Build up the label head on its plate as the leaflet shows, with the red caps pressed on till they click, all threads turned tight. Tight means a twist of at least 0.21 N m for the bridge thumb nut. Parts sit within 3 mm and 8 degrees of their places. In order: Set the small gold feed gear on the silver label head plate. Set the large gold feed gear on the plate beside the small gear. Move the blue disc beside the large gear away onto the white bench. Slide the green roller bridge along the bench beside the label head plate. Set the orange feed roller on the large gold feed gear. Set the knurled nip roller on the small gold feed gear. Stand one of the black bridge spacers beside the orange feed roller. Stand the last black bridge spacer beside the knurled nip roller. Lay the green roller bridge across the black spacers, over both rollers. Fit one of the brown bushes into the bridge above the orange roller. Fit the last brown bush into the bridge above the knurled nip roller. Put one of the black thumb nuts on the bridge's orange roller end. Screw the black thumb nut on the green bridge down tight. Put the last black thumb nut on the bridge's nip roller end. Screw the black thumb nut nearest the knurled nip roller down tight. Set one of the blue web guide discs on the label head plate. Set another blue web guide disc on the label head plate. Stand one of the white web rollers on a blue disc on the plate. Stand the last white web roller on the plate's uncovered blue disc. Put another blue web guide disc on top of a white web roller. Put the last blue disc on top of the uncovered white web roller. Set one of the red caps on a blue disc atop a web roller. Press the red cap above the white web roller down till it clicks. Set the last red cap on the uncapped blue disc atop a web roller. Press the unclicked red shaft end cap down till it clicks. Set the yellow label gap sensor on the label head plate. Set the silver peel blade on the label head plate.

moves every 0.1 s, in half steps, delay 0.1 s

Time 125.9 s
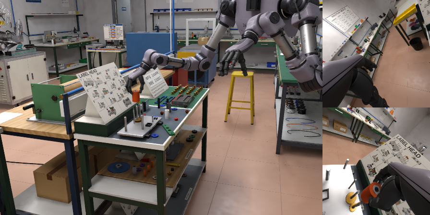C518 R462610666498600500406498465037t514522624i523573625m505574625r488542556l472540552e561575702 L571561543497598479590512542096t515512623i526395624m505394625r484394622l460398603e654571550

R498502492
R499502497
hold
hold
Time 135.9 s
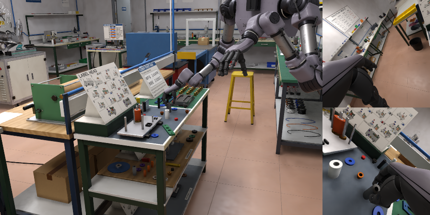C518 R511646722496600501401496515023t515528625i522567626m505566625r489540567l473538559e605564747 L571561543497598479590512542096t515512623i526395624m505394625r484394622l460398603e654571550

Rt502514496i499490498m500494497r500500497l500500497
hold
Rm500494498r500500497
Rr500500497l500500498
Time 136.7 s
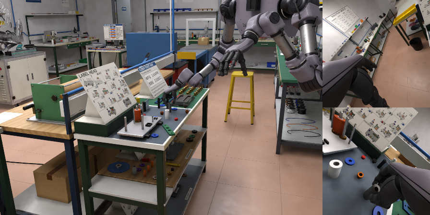C518 R511646722496600501401496515021t515529624i522565625m505564625r489540561l473538555e605564747 L571561543497598479590512542096t515512623i526395624m505394625r484394622l460398603e654571550

R500482500r500501497l500501498
R497462498
R487436490502502501500
R478418475500504500500m500494498r500501499l500501499
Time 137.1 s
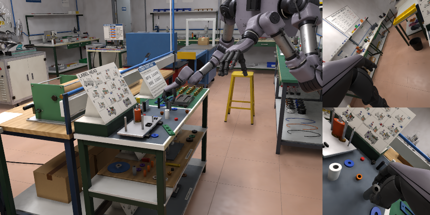C518 R511641722496600501401496516021t515529624i522565625m505564625r488541557l473539552e605561750 L572561543497598479590512542096t515512623i526395624m505394625r484394622l460398603e654571550

R464416456500504500500t502517495i499490497m500493497
R452426444500506500500t502519494i499489497m500492497r500501499l500501499
R442436434500506500500t503520494r500501499l500501499
R438448429500506500500
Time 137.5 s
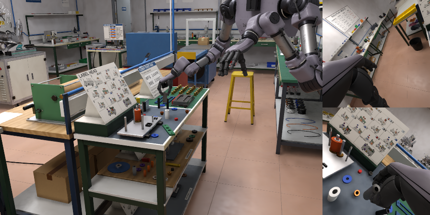C518 R503624712496600501402496520020t514529624i522565625m505564625r488542556l472540551e598560752 L571561543497598479590512542096t515512623i526395624m505394625r484394622l460398603e654571550

R434454424500508500500
R435460422500508500500
R434466421500508500500
R433470423502508501500
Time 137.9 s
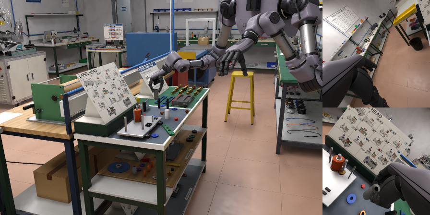C518 R489615696496600501403496525020t515530624i522565625m505564625r488543556l472540551e588573732 L572561543497598479590512542096t515512623i526395624m505394625r484394622l460398603e654571550

R431474422502508501500
R433478423499508502500
R442484431499506502500
R450490443502506501500
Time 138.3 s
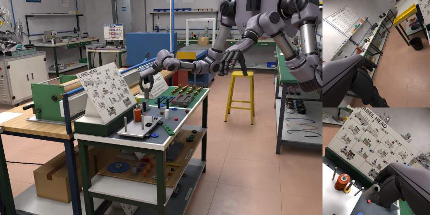C518 R477611682496600501405496530020t515530624i522565625m505564625r488543556l472540551e576580706 L571561543497598479590512542096t515512623i526395624m505394625r484394622l460398603e654571550

R464498459502504501500
R478500475
R489502488500502500500
hold
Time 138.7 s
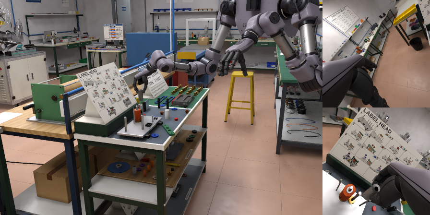C518 R468610673496600502406496532020t515530624i522565625m505564625r488543556l472540551e569579693 L572561543497598479590512542096t515512623i526395624m505394625r484394622l460398603e654571550

R497500498
R500500500499500502500
hold
R500498500
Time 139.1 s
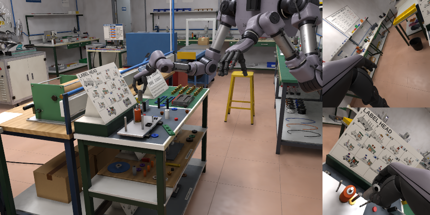C518 R468610672496600502406495533020t515530624i522565625m505564625r488543556l472540551e568579692 L572561543497598479590512542096t515512623i526395624m505394625r484394622l460398603e654571550

hold
hold
hold
R494508487497500498500
